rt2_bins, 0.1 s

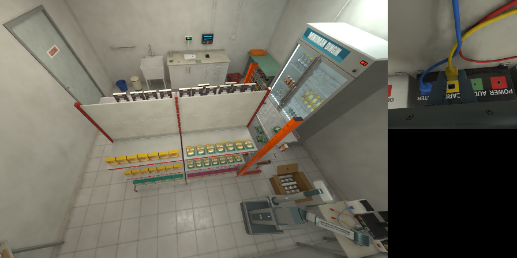R 756 -155 38, 73 8 -68, -10 99 1, 17. Base. Camera -1114 7 1804, 4 57 -82, 100 -4 2

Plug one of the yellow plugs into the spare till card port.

0 133 127 129 127 129 128 255 128 128 128
